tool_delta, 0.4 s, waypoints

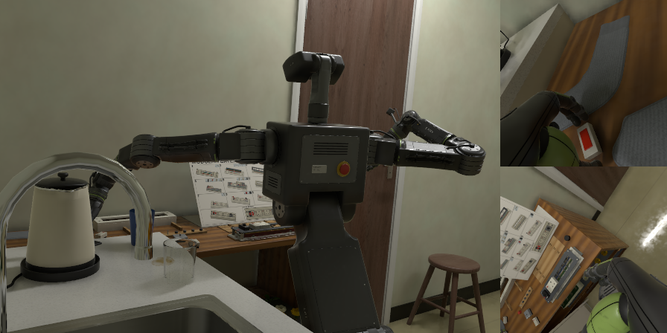R 431 185 1859, -93 29 -24, 10 81 58, 96, tips 15 -12 123, 21 106 124, 4 106 125, -13 107 122, -28 104 102. L -541 509 1596, -1 100 0, 32 0 95, 57, tips 15 -11 124, 23 -83 125, 6 -83 125, -10 -40 66, -21 -39 60. Base. Camera 534, 1 14 99, 100 -6 0

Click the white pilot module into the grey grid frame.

R500500500t500500500i500500500m500500500r500500500l500500500 L500500500500500500489t500494500i500507500m500507500r500500499l500500500 B500500500
